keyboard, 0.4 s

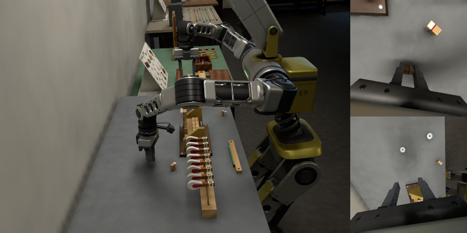R 27 520 1529, 0 100 0, 100 0 -1, 48. L -135 722 1119, 0 100 -1, -22 -1 -98, 24. Base. Camera 1522, -3 43 90, 100 6 0

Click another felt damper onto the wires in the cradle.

L> d3 r25 w3 e2 x12
